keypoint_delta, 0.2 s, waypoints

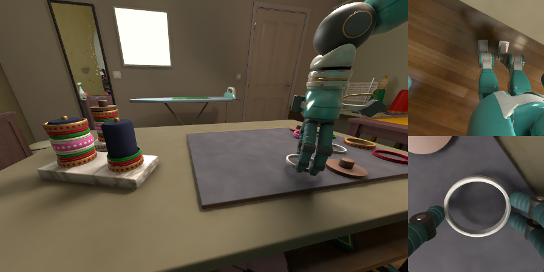R 225 151 271, -1 100 0, -45 0 -89, 62, tips 0 -40 146, 12 40 147, -12 40 147. L -274 -112 -8, 0 100 0, 83 0 56, 126, tips 0 75 145, 12 -74 147, -12 -74 147. Base. Head -34 20. Camera 192, 0 34 94, 100 0 0

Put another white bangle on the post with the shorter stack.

R462477500497501496501500504t500502500i500499500m500499500 L500500500 E501500
